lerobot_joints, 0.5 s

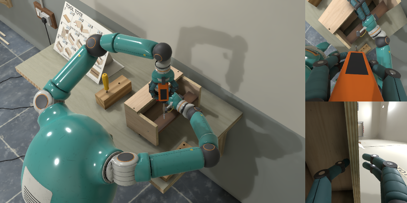R joints 94 59 -84 93 20 40 59, 524 35 174, -2 100 2, 0 -2 100, 29, tips 0 -24 146, 12 23 146, -12 23 146. L joints 152 25 -83 66 -51 99 31, 410 -117 348, 0 -1 -100, 71 -70 1, 35, tips 0 26 144, 12 -26 146, -12 -26 146. Torso joints 415. Base. Camera -410 -891 1605, 46 47 -76, 69 -72 -3
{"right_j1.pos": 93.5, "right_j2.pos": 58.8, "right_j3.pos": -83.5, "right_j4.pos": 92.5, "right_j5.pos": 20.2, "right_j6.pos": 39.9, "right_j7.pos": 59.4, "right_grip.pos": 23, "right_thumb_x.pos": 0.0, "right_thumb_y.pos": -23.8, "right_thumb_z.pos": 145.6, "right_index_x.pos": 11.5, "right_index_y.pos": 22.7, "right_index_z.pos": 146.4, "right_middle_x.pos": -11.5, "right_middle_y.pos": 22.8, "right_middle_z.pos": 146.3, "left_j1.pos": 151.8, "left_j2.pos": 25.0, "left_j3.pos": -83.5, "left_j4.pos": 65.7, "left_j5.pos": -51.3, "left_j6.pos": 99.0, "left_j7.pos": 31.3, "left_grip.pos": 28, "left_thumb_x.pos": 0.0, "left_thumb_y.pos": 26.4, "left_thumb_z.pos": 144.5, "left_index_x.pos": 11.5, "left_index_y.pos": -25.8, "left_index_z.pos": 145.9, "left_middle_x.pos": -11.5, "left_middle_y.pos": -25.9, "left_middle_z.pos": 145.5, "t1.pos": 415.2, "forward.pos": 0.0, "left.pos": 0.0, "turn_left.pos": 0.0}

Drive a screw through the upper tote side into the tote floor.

{"right_j1.pos": 93.4, "right_j2.pos": 58.7, "right_j3.pos": -83.6, "right_j4.pos": 92.4, "right_j5.pos": 20.2, "right_j6.pos": 39.9, "right_j7.pos": 59.3, "right_grip.pos": 24, "right_thumb_x.pos": 0.0, "right_thumb_y.pos": -24.5, "right_thumb_z.pos": 145.6, "right_index_x.pos": 11.5, "right_index_y.pos": 23.0, "right_index_z.pos": 146.0, "right_middle_x.pos": -11.5, "right_middle_y.pos": 22.9, "right_middle_z.pos": 146.2, "left_j1.pos": 154.2, "left_j2.pos": 36.9, "left_j3.pos": -89.8, "left_j4.pos": 61.2, "left_j5.pos": -49.4, "left_j6.pos": 106.3, "left_j7.pos": 44.3, "left_grip.pos": 16, "left_thumb_x.pos": 0.0, "left_thumb_y.pos": -9.8, "left_thumb_z.pos": 127.3, "left_index_x.pos": 11.5, "left_index_y.pos": 2.2, "left_index_z.pos": 136.0, "left_middle_x.pos": -11.5, "left_middle_y.pos": 4.1, "left_middle_z.pos": 133.9, "t1.pos": 415.9, "forward.pos": 0.0, "left.pos": 0.0, "turn_left.pos": 0.0}
